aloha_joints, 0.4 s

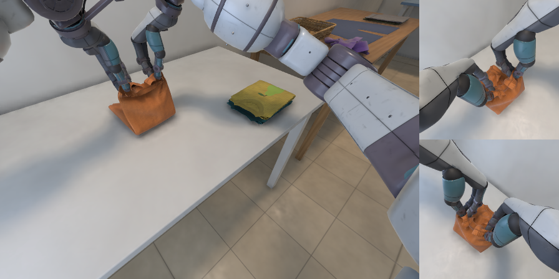R joints 112 44 -55 96 83 -86 20, 795 -163 965, -23 8 -97, 84 51 -16, 1, tips 22 50 151, 27 71 154, 5 71 153. L joints 130 28 -80 102 71 -83 76, 770 -67 966, -15 -18 -97, -99 2 15, 0, tips 22 -52 152, 33 -67 154, 5 -66 153. Torso joints 273. Base. Head -30 46. Camera 250 -41 1222, 60 -35 -72, -50 -86 0
[2.267, 0.489, -1.399, 1.774, 1.237, -1.453, 1.335, 0.00, 0.022, -0.052, 0.152, 0.033, -0.067, 0.154, 0.005, -0.066, 0.153, 1.961, 0.774, -0.964, 1.674, 1.445, -1.497, 0.344, 0.01, 0.022, 0.050, 0.151, 0.027, 0.071, 0.154, 0.005, 0.071, 0.153, 0.273, 0.000, 0.000, 0.000, -0.526, 0.801]

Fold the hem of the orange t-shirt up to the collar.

[2.256, 0.475, -1.403, 1.645, 1.282, -1.421, 1.238, 0.00, 0.026, -0.080, 0.138, 0.028, -0.047, 0.145, 0.006, -0.059, 0.149, 1.990, 0.681, -0.987, 1.514, 1.438, -1.526, 0.287, 0.00, 0.026, 0.079, 0.138, 0.029, 0.051, 0.145, 0.006, 0.063, 0.149, 0.272, 0.000, 0.000, 0.000, -0.526, 0.801]
